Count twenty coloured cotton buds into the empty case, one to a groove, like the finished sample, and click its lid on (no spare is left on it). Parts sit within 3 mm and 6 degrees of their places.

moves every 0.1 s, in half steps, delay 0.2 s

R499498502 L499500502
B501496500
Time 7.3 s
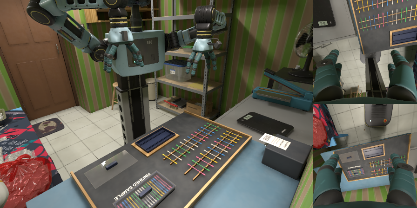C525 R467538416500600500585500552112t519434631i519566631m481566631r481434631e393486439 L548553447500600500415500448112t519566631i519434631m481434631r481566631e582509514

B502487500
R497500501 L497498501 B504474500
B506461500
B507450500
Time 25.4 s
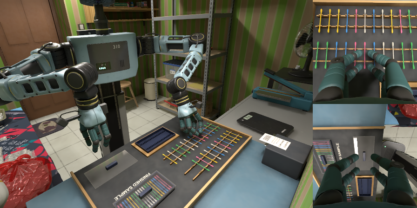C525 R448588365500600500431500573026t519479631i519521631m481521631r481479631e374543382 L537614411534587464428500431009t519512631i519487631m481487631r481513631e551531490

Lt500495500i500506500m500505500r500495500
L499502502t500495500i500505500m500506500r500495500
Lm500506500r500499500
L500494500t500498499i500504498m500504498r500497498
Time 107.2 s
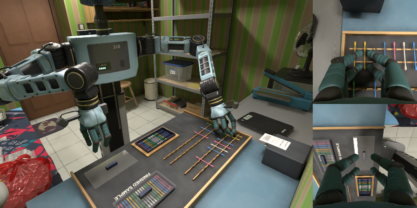C525 R448588365500600500431500573026t519479631i519521631m481521631r481479631e374543382 L573615411535586463428500431005t519510631i519489631m481489631r481511631e553533500

L501500503t500499500i500501500m500501500r500498500
L501492503t500497498i500505497m500506497r500494497
L498484503t500498498i500504497m500505498r500495497
L486470504502500501500t500495497i500509496m500509496r500491496
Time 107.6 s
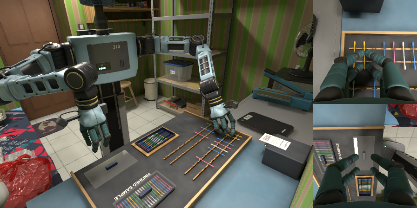C525 R448588365500600500431500573026t519479631i519521631m481521631r481479631e374544382 L573615411535586463428500431000t519507631i519493631m481490631r481509631e553533500

L470460504503500504500t500498499i500504498m500504498r500496498
L439456507504500505500i500503499
L411460508506500506500m500504499
L389468509508500507500
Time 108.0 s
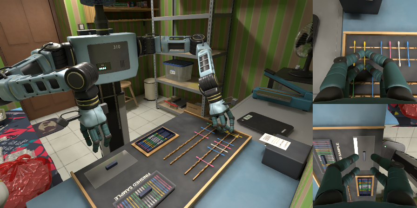C525 R448588365500600500431500573026t519479631i519521631m481521631r481479631e374544381 L569609411534587465428500431000t519506630i519494630m481491630r481508631e553531502

L381478512510500508500
L377484511510500508500e494486469
L377488511510500508500m500504498e494486465
L377492511508500507500e493490459
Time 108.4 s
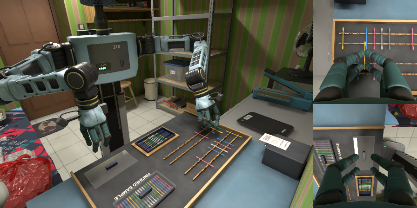C525 R448588365500600500431500573026t519479631i519521631m481521631r481479631e374544381 L550605413530590468428500431000t519506630i519493630m481491631r481508631e553529500

L377494511507500508500e490494453
L376500513509500509500e486496444
L379502512509500509500
L379504512510500508500
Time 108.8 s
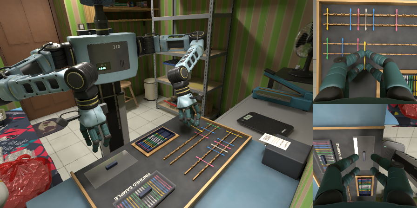C525 R448588365500600500431500573026t519479631i519521631m481521631r481479631e374544381 L529604415527592472428500431000t519506630i519493630m481491631r481508631e551527493

L381508512508500507500
L388512511508502507500
L403516510505502507500t500499499
L429516508505500507500
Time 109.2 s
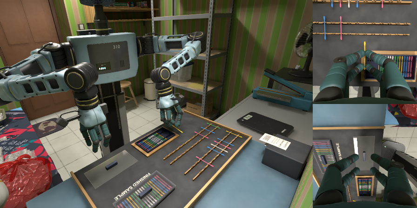C525 R448588365500600500431500573026t519479631i519521631m481521631r481479631e374543381 L509605416523594477428501431000t519506630i519493630m481491631r481508631e547528481

L455518507
L477512503t500498500
hold
hold
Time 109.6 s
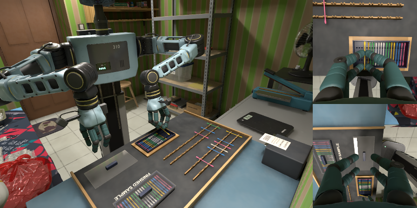C525 R448588365500600500431500573026t519479631i519521631m481521631r481479631e374543381 L500608417520596479428500431000t519507630i519494630m481491631r481508631e544530475

hold
L501514503502502501500t500498499
L502526501
L503532499
L503524499
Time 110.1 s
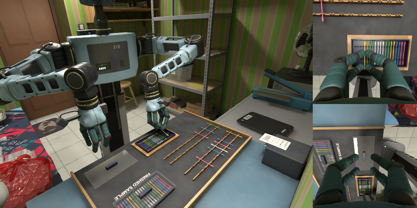C525 R448588365500600500431500573026t519479631i519521631m481521631r481479631e374543382 L499609417520596479428500431000t519507631i519493630m481491631r481508631e544531475

L502514501t500500499i500501499m500502499r500498499
L501504503t500503500i500497500m500499500r500502500
Lt500505500i500494500m500497500r500504500
L499496502t500505501i500495501r500504501
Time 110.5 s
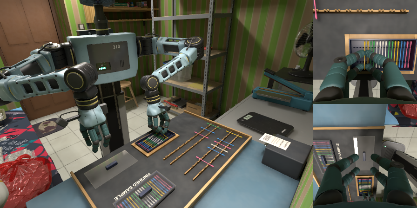C525 R448588365500600500431500573026t519479631i519521631m481521631r481479631e374543381 L500613417519596480427500431000t519507630i519493630m481491631r481508631e543533474

L500486500m500497501
L503476502r500502500
L516468504497500498500i500499500r500501500
L535466508495500497500e516472529
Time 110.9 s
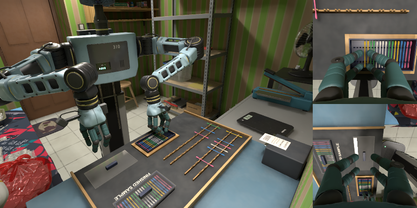C525 R448588365500600500431500573026t519479631i519521631m481521631r481479631e374543382 L500612417519596480427500431007t519512631i519488631m481488631r481512631e544532475

L564468513492500493500e525474550
L591472517491500491500
L608482519491500491500
L615488520491500491500
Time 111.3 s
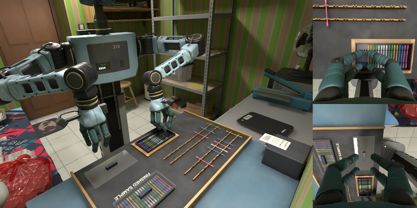C525 R448588365500600500431500573026t519479631i519521631m481521631r481479631e374543382 L505607417521595477427499431008t519512631i519488631m481487631r481512631e546529479

L615494520490498490500
L615500520490498490500
L615506520490500490500
L613512519490500490500e509506574
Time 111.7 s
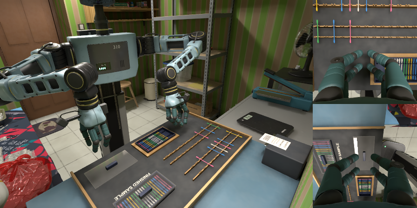C525 R448588365500600500431500573026t519479631i519521631m481521631r481479631e374544381 L526605421526592472427499431008t519512631i519488631m481487631r481512631e552528498

L602520518491500488500e505508558
L587526517491500491500e502508542
L559528513493500492500
L535524508
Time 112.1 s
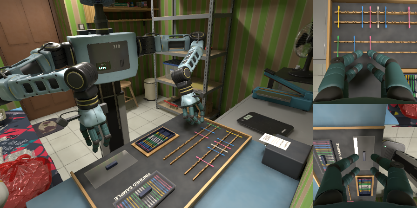C525 R448588365500600500431500573026t519479631i519521631m481521631r481479631e374543382 L543607423531589467427500431008t519512631i519488631m481487631r481512631e553529507

L513516505
hold
L499500502498500499500
L497498501
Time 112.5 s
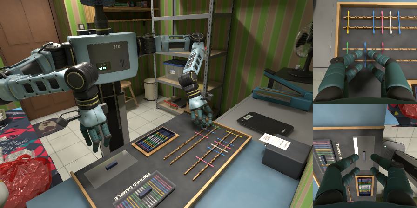C525 R448588365500600500431500573026t519479631i519521631m481521631r481479631e374543382 L551611425534587464427500431008t519512631i519488631m481487631r481512631e553531511

hold
hold
hold
L498512499
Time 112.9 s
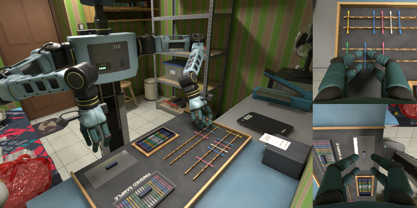C525 R448588365500600500431500573026t519479631i519521631m481521631r481479631e374543382 L551611425534587464427500431008t519512631i519488631m481487631r481512631e553531511

L498522499498498499500
L498524499
L497516501t500495500i500505500m500506500r500495500
hold
L497502501t500494500r500495500
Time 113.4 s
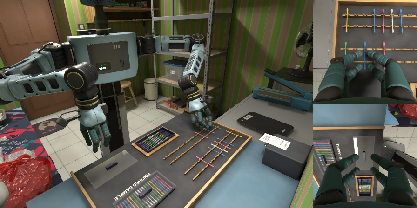C525 R448588365500600500431500573026t519479631i519521631m481521631r481479631e374543381 L551615424535586464428500431008t519512631i519488631m481487631r481512631e553532509

Lt500495500i500505500m500507499r500495500
L499502502500500500500t500498499i500502499m500505498r500497499
L499494502t500496497i500507496m500510495r500492496
L497484501t500497498i500505497m500508496r500494497
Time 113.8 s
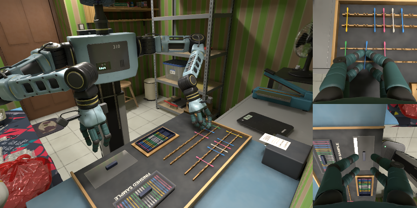C525 R448588365500600500431500573026t519479631i519521631m481521631r481479631e374543381 L551614424535586464428500431000t519506632i519492631m481490632r481508632e553532509

L488468500502500501500t500498499i500503499m500506498r500496498
L473458499504500505500i500503499m500505498r500496498
L446454495508500507500
L418458491509500509500
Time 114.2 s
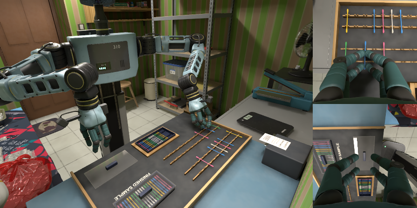C525 R448588365500600500431500573026t519479631i519521631m481521631r481479631e374543382 L550612424535587464428500431000t519506631i519493630m481491631r481508631e553531510

L397466488509500509500e495480440
L386476487510500510500
L383486488510500510500
L383492488510500510500
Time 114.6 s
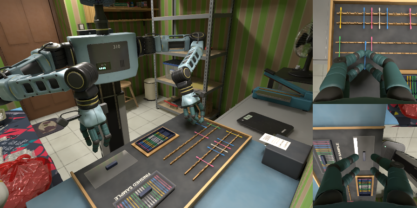C525 R448588365500600500431500573026t519479631i519521631m481521631r481479631e374543381 L537605423530590468428500431000t519506631i519493631m481492631r481508631e553528502

L383500488510500510500
L385504488510500510500
L394512489510500510500
L406516491509500509500e469506425
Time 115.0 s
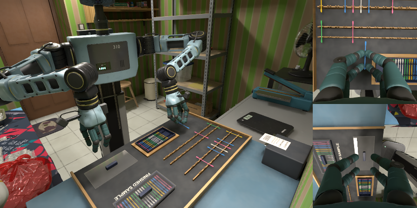C525 R448588365500600500431500573026t519479631i519521631m481521631r481479631e374543381 L517604420525593474428500430000t519506631i519493631m481492631r481508631e550528488

L432520494508500507500
L458518497504500505500
L479514500
hold
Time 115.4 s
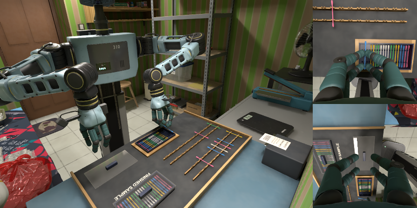C525 R448588365500600500431500573026t519479631i519521631m481521631r481479631e374544381 L503607419521595478428500430000t519506631i519493631m481492631r481508631e546529478

hold
hold
hold
L501512503
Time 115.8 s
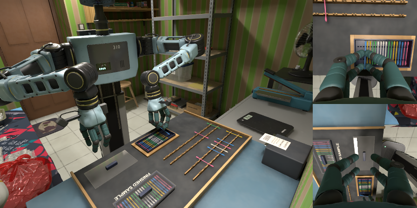C525 R448588365500600500431500573026t519479631i519521631m481521631r481479631e374544381 L501608419520596479428500430000t519506631i519493631m481492631r481508631e545530476

L501524503501496503500
L502530501
L502524501
L502514501t500500499i500501499m500503498r500497498
